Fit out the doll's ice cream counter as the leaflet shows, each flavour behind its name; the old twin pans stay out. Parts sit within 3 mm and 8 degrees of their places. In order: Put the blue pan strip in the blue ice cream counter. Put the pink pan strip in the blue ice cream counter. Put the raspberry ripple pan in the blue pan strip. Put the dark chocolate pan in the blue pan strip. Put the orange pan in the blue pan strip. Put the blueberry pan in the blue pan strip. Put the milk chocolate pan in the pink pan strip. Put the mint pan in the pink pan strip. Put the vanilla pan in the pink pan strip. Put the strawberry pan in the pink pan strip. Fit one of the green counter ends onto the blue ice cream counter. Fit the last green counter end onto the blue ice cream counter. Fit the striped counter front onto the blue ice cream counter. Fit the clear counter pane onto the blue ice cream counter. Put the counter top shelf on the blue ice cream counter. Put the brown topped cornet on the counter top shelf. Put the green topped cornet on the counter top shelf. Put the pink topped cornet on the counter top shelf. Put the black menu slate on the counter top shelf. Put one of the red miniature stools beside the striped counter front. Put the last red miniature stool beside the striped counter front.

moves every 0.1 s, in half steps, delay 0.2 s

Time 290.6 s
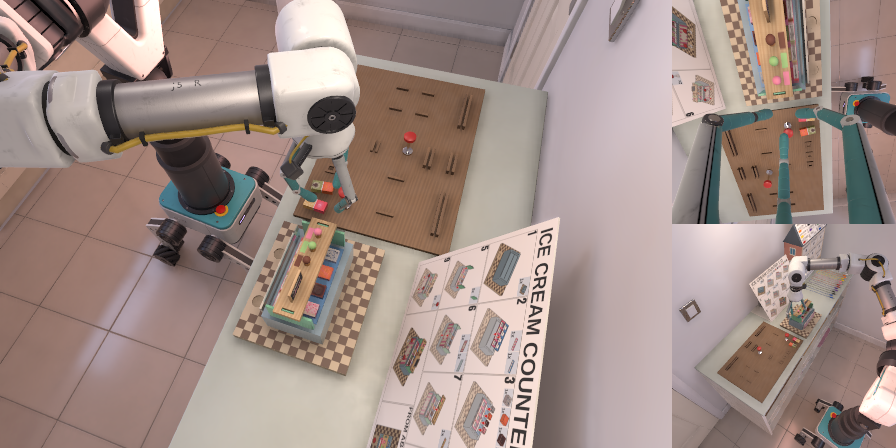C561 R491648347500600499448501586040t500474699i523513699m477513699e404570322

R521574569502540499500e544516521
R515574551500532498500e536520515
R508562529500520498500e521522505
R503544515500512498500
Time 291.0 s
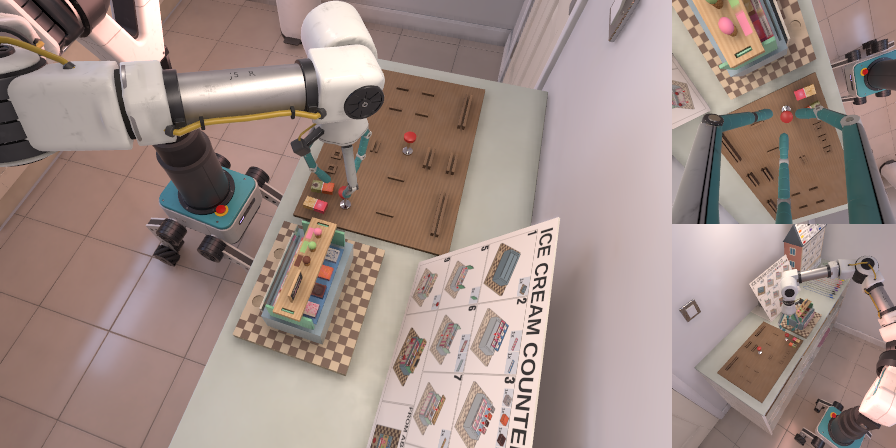C561 R496662362499600500476500597040t500474699i523513699m477513699e416572328

R499524506
hold
R500500502
R500498502
